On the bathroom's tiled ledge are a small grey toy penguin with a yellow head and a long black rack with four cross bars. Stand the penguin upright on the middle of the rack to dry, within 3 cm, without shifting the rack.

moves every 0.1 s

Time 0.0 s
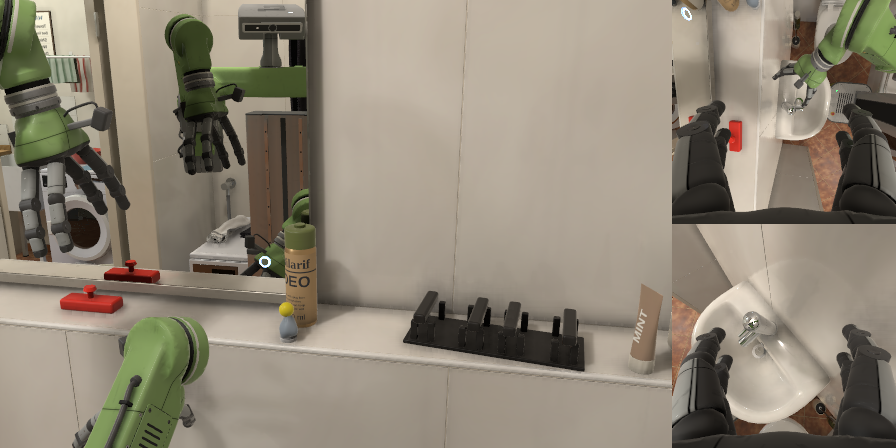C516 R433629439462577552577495564126t518426647i518574647m482574647r482426647e437620342 L422552441524597506485510402126t518574647i518426647m482426647r482574647e369532383

R499499499 L498499498
R500497496499501500500t500506500i500494500m500494500r500506500
R501494491498502499500t500512500i500489500m500489500r500511500
R504487486496504499500t500511500i500489500m500489500r500511500
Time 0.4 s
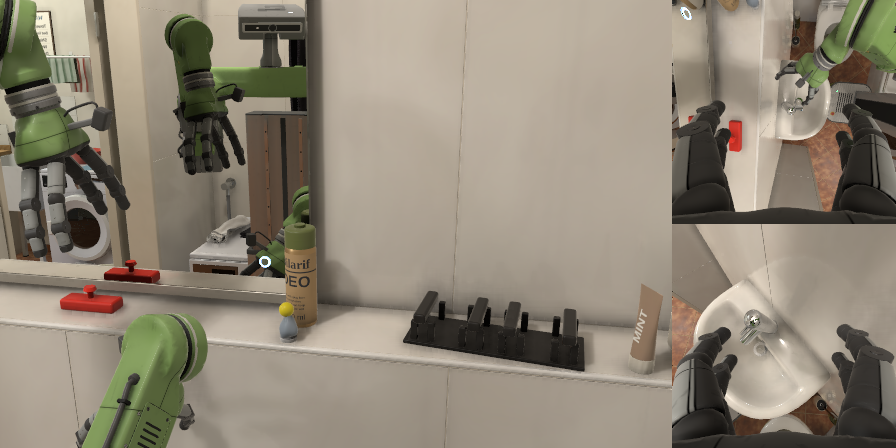C516 R433628436464578551578496562115t518435647i518565647m482565647r482435647e437620342 L422552441524597506485510402126t518574647i518426647m482426647r482574647e369532383

R508477482493507499500t500509499i500489499m500489499r500510499
R511469482492509499500t500506500i500489500m500489500r500511500
R513466484491510498500t500505500i500489500m500489500r500511500
R516464489492511498500t500506500i500488500m500488500r500512500
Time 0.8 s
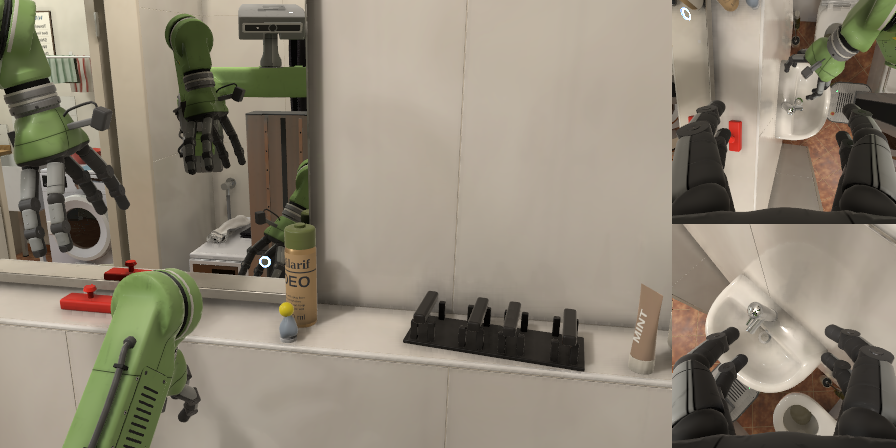C516 R439615430472584546586501551093t518443647i518552647m482552647r482447647e438613343 L422552441524597506485510402126t518574647i518426647m482426647r482574647e369532383

R517463493493512498500t500507500i500489500m500489500r500511500
R519463497494512498500t500508500i500489500m500489500r500511500
R521464500494512498500t500508500i500495500m500495500r500505500
R522466504495512498500t500508500i500495500m500495500r500505500
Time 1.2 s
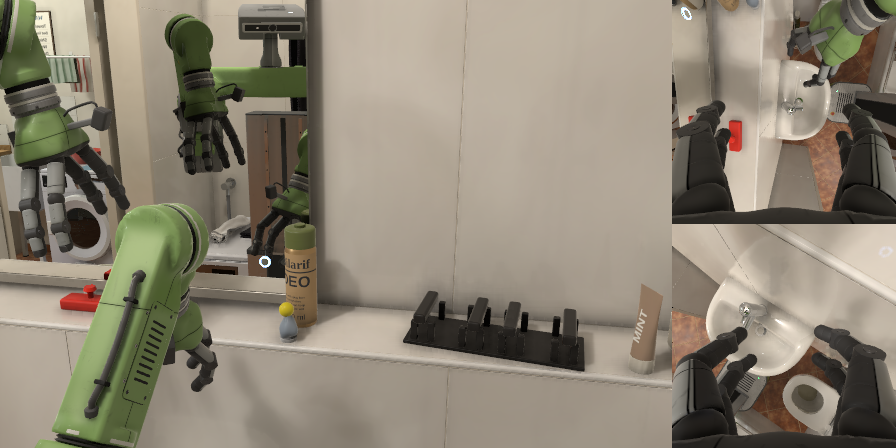C516 R448600429482589542594502535073t518453647i518542647m482542647r482458647e440598348 L422552441524597506485510402126t518574647i518426647m482426647r482574647e369532383

R523468506496512497500t500509500i500496500m500496500r500504500
R525469509496513497500t500498500i500498500m500498500r500502500
R526471511497513497500t500507499i500485498m500485498r500515498
R527474513498513497500t500503500i500499500m500499500r500501500
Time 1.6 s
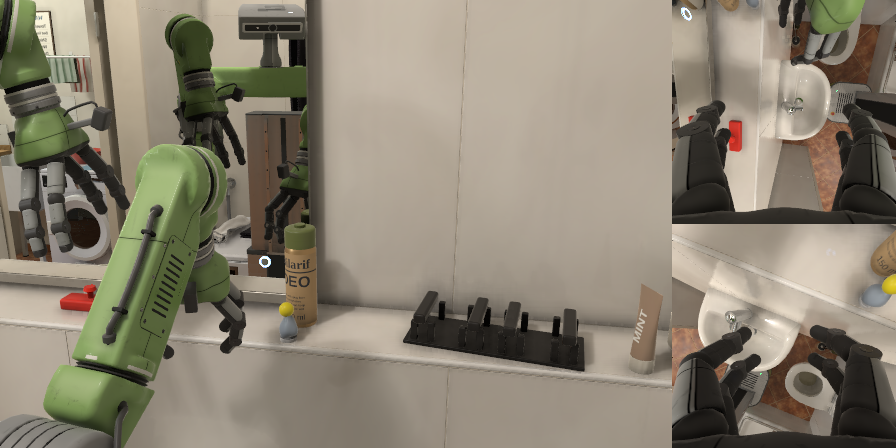C516 R460588434493592539599500517059t518459646i518533646m482533646r482466646e444583354 L422552441524597506485510402126t518574647i518426647m482426647r482574647e369532383

R528477514498512497500t500505500r500499500
R529478516499512497500
R529480517499512497500t500501500
R528484517499512497500
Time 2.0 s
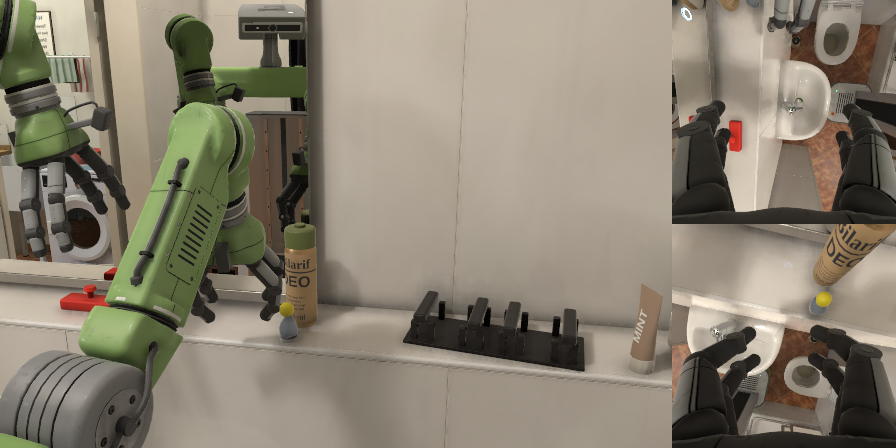C516 R473580441503593537600497500060t518462647i518538647m482538647r482462647e449573362 L422552441524597506485510402126t518574647i518426647m482426647r482574647e369532383

R525487516500511497500
R521491514500509498500
R516494511500507498500
R511498508501504498500
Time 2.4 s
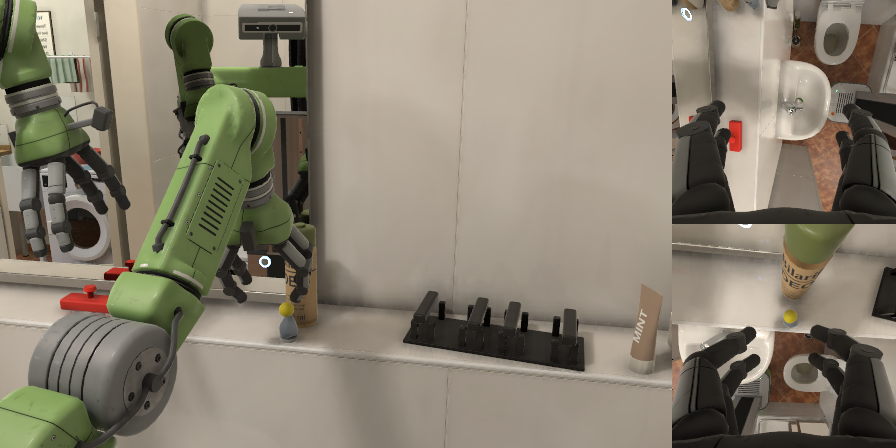C516 R482576447509593535599495487060t518462647i518538647m482538647r482462647e453566369 L422552441524597506485510402126t518574647i518426647m482426647r482574647e369532383

R506500505501502499500
R502501501501501499500
R499500499500501499500
hold
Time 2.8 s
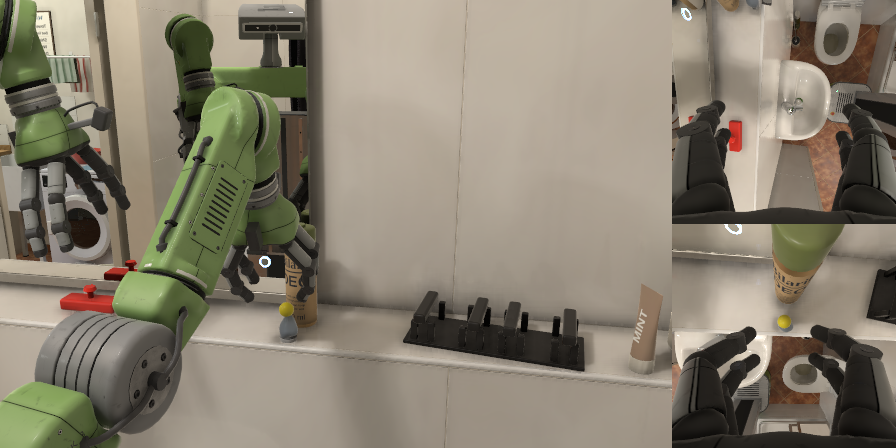C516 R484577448511593535599494486060t518462647i518538647m482538647r482462647e453567370 L422552441524597506485510402126t518574647i518426647m482426647r482574647e369532383

hold
L498500499
R498499499
R498500499t500503500i500497500m500497500r500503500
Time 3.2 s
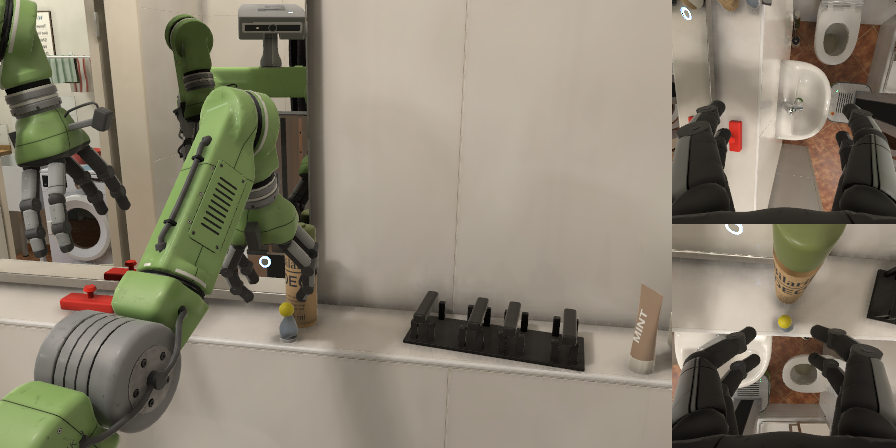C516 R484577448511593535599494486060t518462647i518538647m482538647r482462647e453567370 L422552441524597506485510402126t518574647i518426647m482426647r482574647e369532383

R499505500501501500500t500509500i500491500m500491500r500509500
R499511501501503501500t500512500i500488500m500488500r500512500
R500517503501504501500t500502500i500497500m500497500r500503500e499510501
R500519504501504501500t500506499i500491498m500491498r500509498e499510500
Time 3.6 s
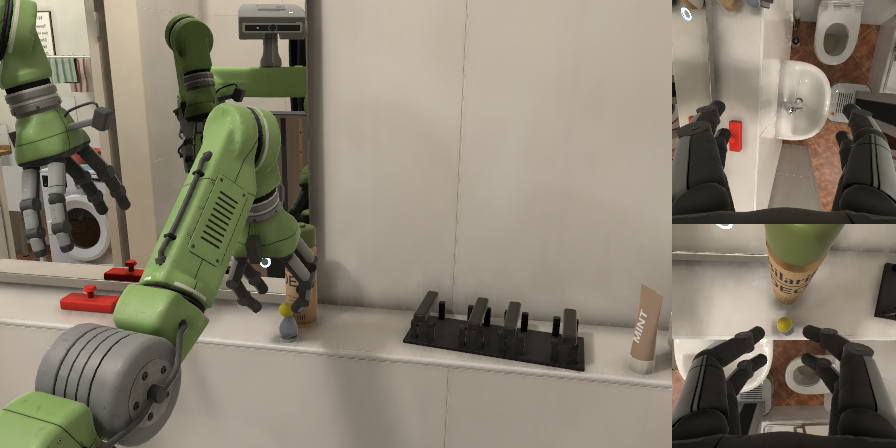C516 R484583450511593535598495481043t518470647i518529647m482529647r482470647e453570370 L422552441524597506485510402126t518574647i518426647m482426647r482574647e369532383

R500518504500503501500t500504500i500496500m500496500r500504500
R500514504500502500500t500504499i500495499m500495499r500505499
R500511503t500506498i500491498m500491498r500508498
R499509502t500501500i500498500m500498500r500501500
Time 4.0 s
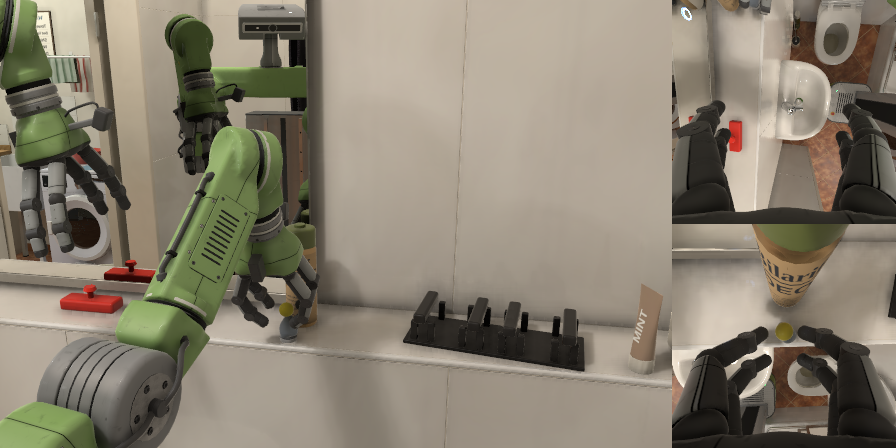C516 R485589452512593535598496479029t518477645i518521645m482521645r482478645e453574370 L422552441524597506485510402126t518574647i518426647m482426647r482574647e369532383

R499506501t500504500i500495499m500495499r500505499
R499502500t500498502i500505502m500505502r500496502
R499500499t500498501i500504501m500504501
hold
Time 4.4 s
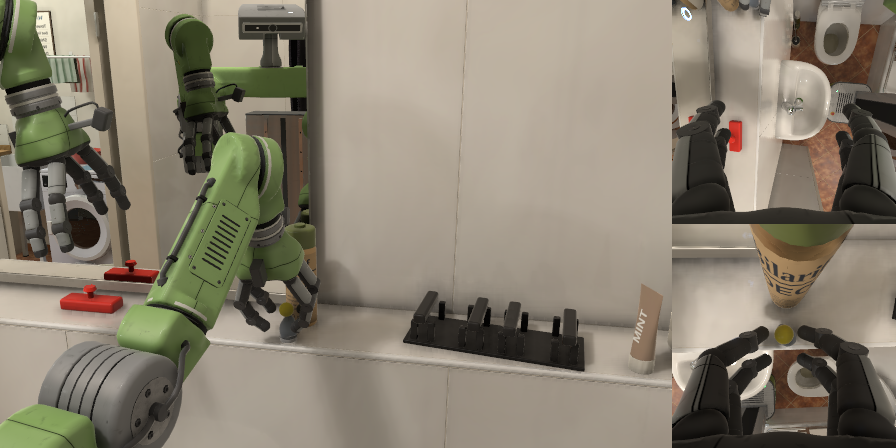C516 R485591452512593535598496479032t518476647i518524646m482524646r482476647e453575370 L422552441524597506485510402126t518574647i518426647m482426647r482574647e369532383

hold
Rt500504500i500497500m500497500r500504500
Rt500509500i500491500m500491500r500509500
Rt500502499i500497499m500497499r500504499
Rt500506498i500491497m500491497r500509497
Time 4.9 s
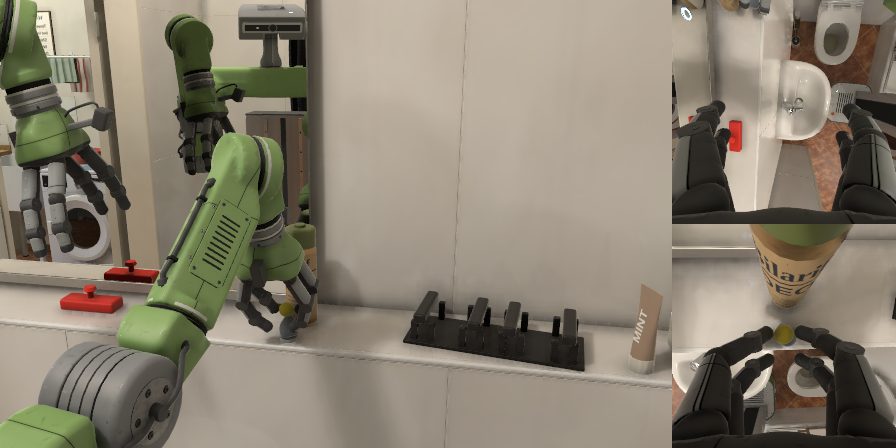C516 R485591452512593535598496479022t518481647i518519646m482519646r482481647e453575370 L422552441524597506485510402126t518574647i518426647m482426647r482574647e369532383

Rt500504500i500497500m500497500r500504500
Rt500503501
Rt500497501i500503502m500499502
Rt500501499i500498499m500499499r500501499
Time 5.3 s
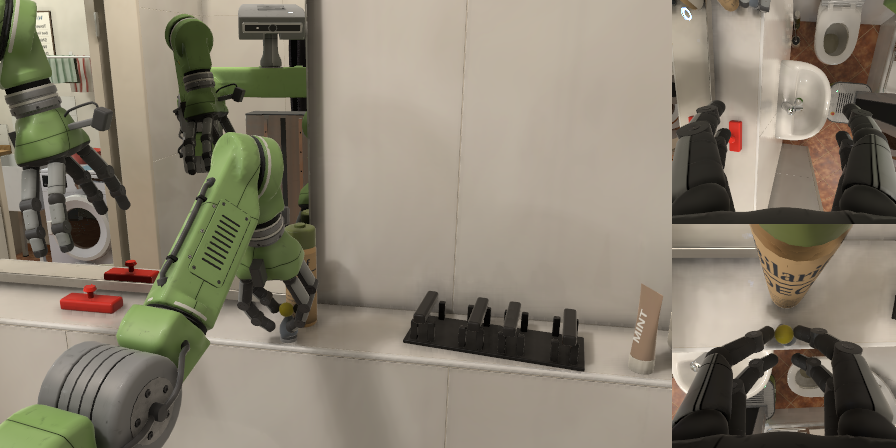C516 R485590452512593535598496479021t518482647i518518647m482516647r482485647e453575370 L422552441524597506485510402126t518574647i518426647m482426647r482574647e369532383

Rt500505497i500492497m500494497r500506497
Rt500511496i500486495m500488495r500512495
Rt500509497i500489496m500491497r500509497
Rt500508498
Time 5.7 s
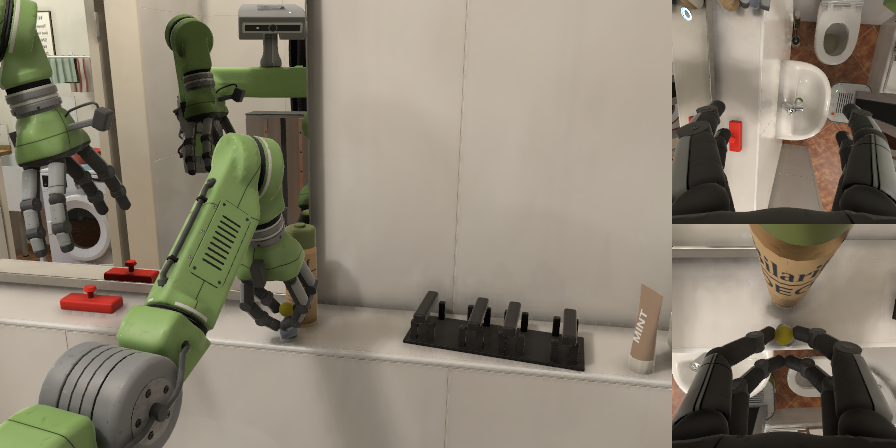C516 R485591453512593535598496479016t518484646i518516646m482507643r482494643e453575370 L422552441524597506485510402126t518574647i518426647m482426647r482574647e369532383

Ri500489497
Ri500489496
Rt500508497i500488496r500503499
Rm500497499
hold
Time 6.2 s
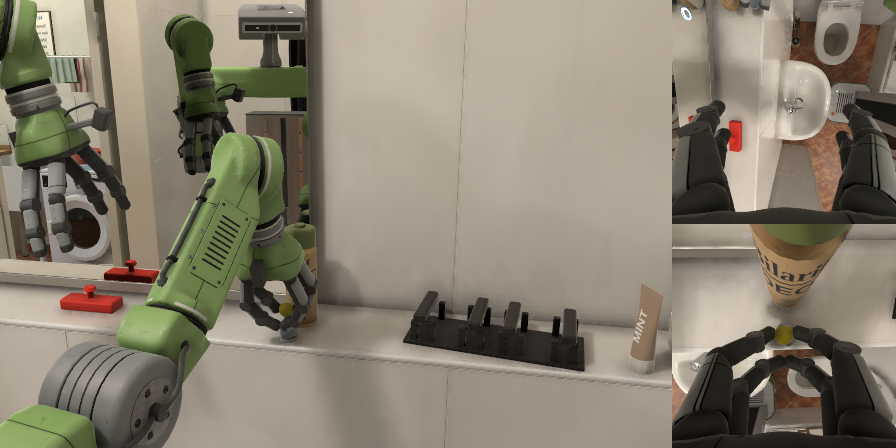C516 R485591452512593535598496479016t518484646i518516646m482507643r482494643e453575370 L422552441524597506485510402126t518574647i518426647m482426647r482574647e369532383

R497498498r500503499
R496498497t500509497i500487495
hold
hold
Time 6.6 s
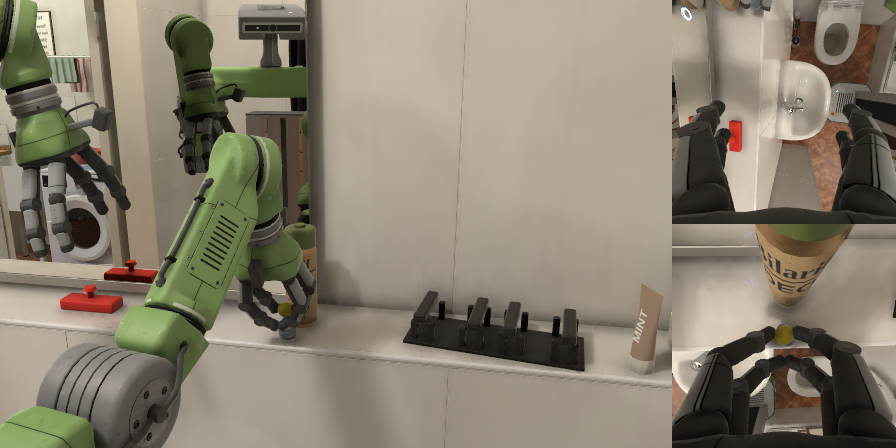C516 R485590452512593535598496479016t518484646i518516646m482507643r482494643e453575370 L422552441524597506485510402126t518574647i518426647m482426647r482574647e369532383

hold
Rt500505498i500493497m500498499r500502499
Rt500501500i500499500m500499500r500501500
Rt500499500i500501500m500501500r500499500
Rt500498500i500501500m500502500r500498500
Rt500498500i500502500m500503500r500497500
Rt500497500i500502500m500503500r500497500
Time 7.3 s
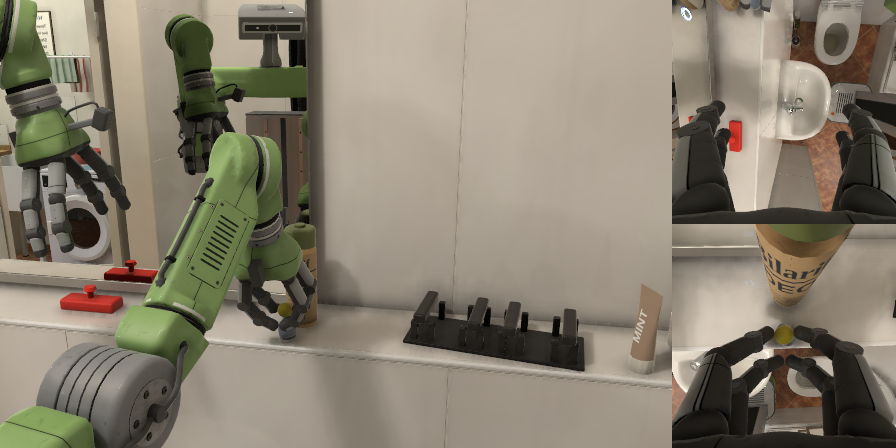C516 R485590452512593535598496479021t518482646i518519646m482509643r482492643e453575370 L422552441524597506485510402126t518574647i518426647m482426647r482574647e369532383

Rt500497500i500503500m500504500r500496500
Ri500502500m500507502r500491502
Rm500508503r500490503
Rt500499500m500508503
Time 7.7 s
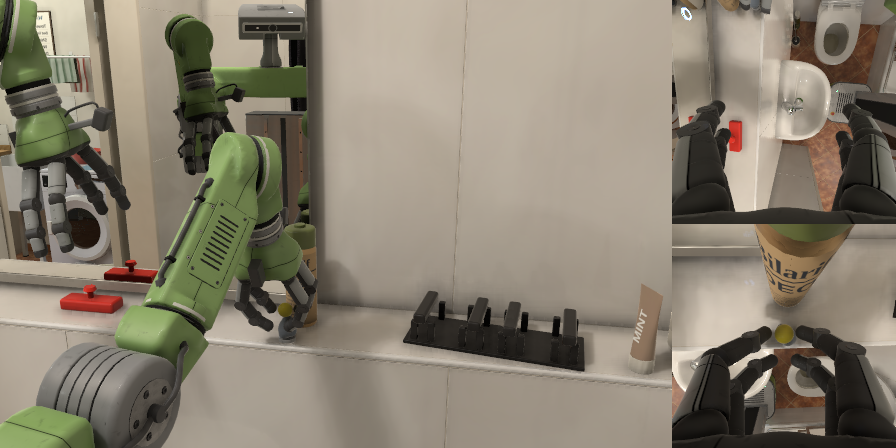C516 R485590452512593535598496479026t518479647i518521646m482517645r482483645e453575370 L422552441524597506485510402126t518574647i518426647m482426647r482574647e369532383

R498499499502500500500r500495502
R498500498505502499500m500503501r500497501
R498501497509504498500m500502500
R498501497512505498500
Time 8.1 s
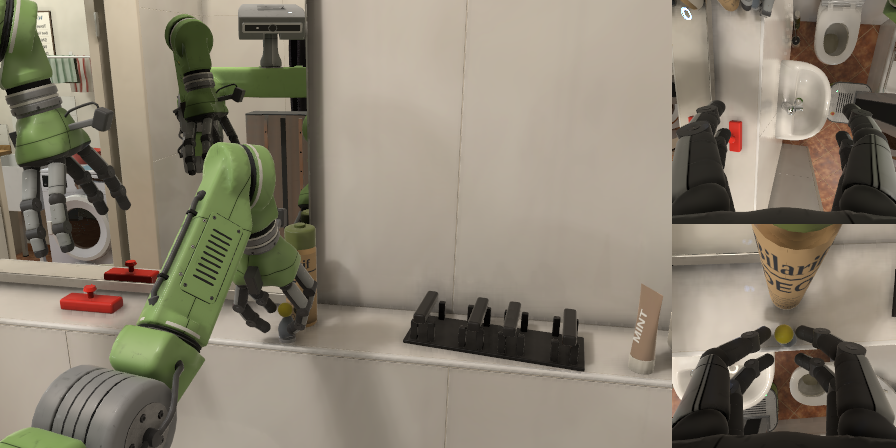C516 R485591452515589543597496475027t518479647i518521646m482521646r482479647e452580368 L422552441524597506485509402126t518574647i518426647m482426647r482574647e369532383

R497502497513505498500m500501500r500499500
R497502497513505498500
R497502498511505498500
R498501499509504498500
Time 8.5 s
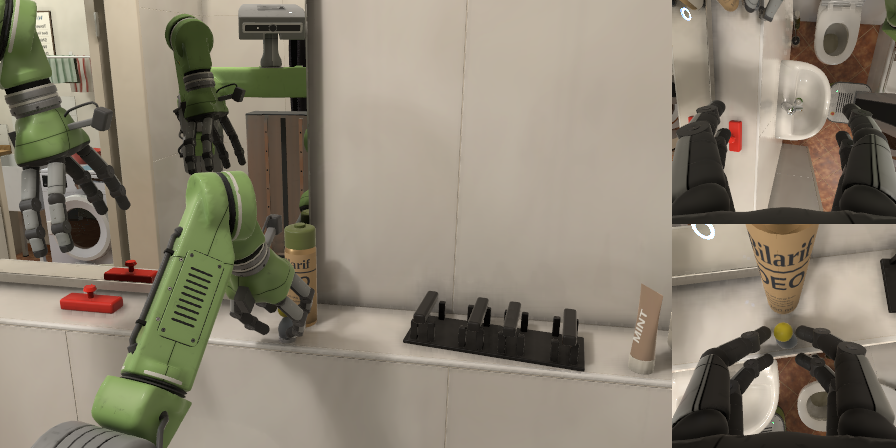C516 R484592452521580557594499467027t518479647i518521646m482521646r482479647e449591362 L422552441524597506485510402126t518574647i518426647m482426647r482574647e369532383

R498500499506502498500
hold
R499499499500500500500
hold
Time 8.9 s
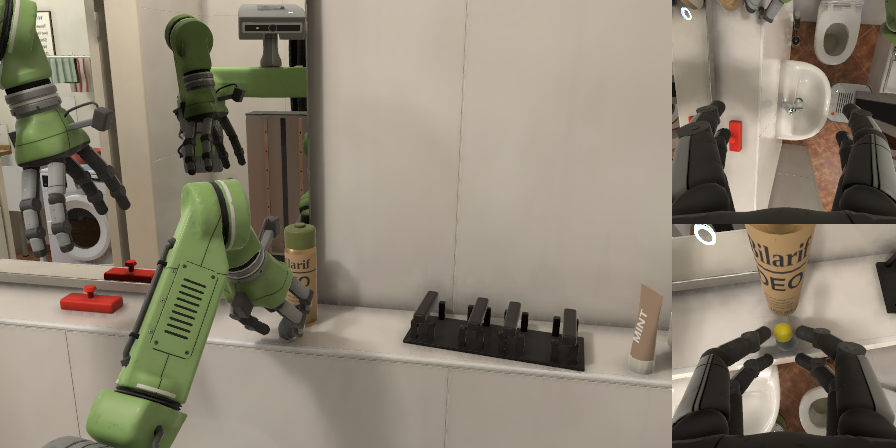C516 R484592452522577559594499466027t518479647i518521646m482521646r482479647e448594361 L422552441524597506485510402126t518574647i518426647m482426647r482574647e369532383

Rt500505500i500495500m500495500r500505500
hold
Rt500505500r500505500
Rt500501499r500502499
